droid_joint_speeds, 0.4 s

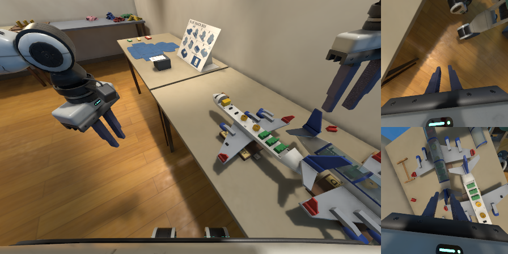R joints 134 56 -117 94 -72 112 -145, 411 -390 262, -14 -21 -97, 2 98 -21, 36. L joints 119 55 -111 119 106 -85 136, 386 234 143, 0 0 -100, -97 25 0, 23. Torso joints 268. Base. Head 0 49. Camera 148 0 475, 66 0 -75, 0 -100 0

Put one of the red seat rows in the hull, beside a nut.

[-0.17, 0.00, -0.22, -0.53, -0.61, -0.18, 0.73, 0.71, 0.00, 0.00, 0.00, 0.00, 0.00, 0.00, 0.00, 0.82, 0.000, 0.000, 0.000, 0.000, 0.00, 0.00]
